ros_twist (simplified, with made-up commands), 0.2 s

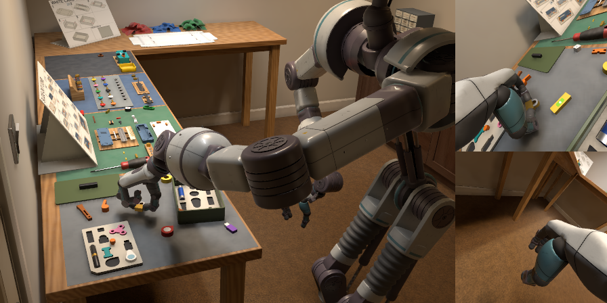R 74 -415 515, 0 -1 -100, 50 -86 1, 60, tips 21 18 153, 30 98 155, 6 98 154. L 724 -96 866, 1 2 -100, -90 45 0, 9, tips 24 -36 133, 26 -77 135, 9 -55 80. Base. Camera 806 1131 1676, -24 -86 -45, -97 26 2

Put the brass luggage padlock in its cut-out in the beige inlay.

right_twist: {linear: {x: 0.000, y: 0.000, z: 0.000}, angular: {x: 0.00, y: 0.00, z: 0.00}}
right_gripper: {position: 0.060}
right_thumb: {thumb_x: 0.000, thumb_y: 0.000, thumb_z: 0.000}
right_index: {index_x: 0.000, index_y: 0.000, index_z: 0.000}
right_middle: {middle_x: 0.000, middle_y: 0.000, middle_z: 0.000}
left_twist: {linear: {x: -0.017, y: 0.078, z: 0.141}, angular: {x: 0.00, y: 0.00, z: 0.02}}
left_gripper: {position: 0.000}
left_thumb: {thumb_x: 0.000, thumb_y: 0.000, thumb_z: 0.000}
left_index: {index_x: 0.000, index_y: 0.000, index_z: 0.000}
left_middle: {middle_x: 0.000, middle_y: -0.005, middle_z: -0.007}
cmd_vel: {linear: {x: 0.000, y: 0.000}, angular: {z: 0.00}}
